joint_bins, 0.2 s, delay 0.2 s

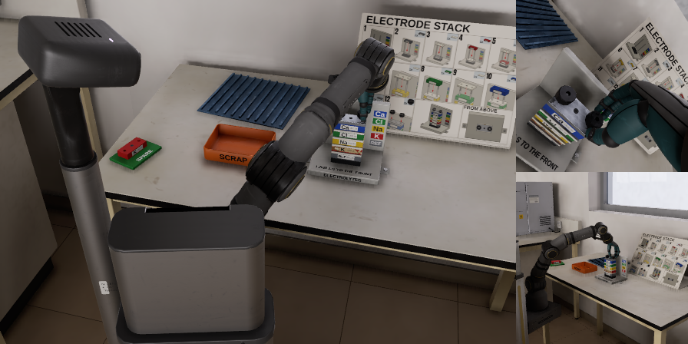R joints -78 -28 -109 64 -13 71 -24, 381 -357 158, 0 0 -100, 96 -29 0, 24, tips 12 21 104, 17 58 105, 4 58 105. Torso joints 290. Base. Camera -731 -79 843, 79 -2 -61, -4 -100 -1

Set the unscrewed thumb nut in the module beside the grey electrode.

128 128 128 128 128 128 128 53 128 132 128 128 124 128 128 124 128 128 128 128 128
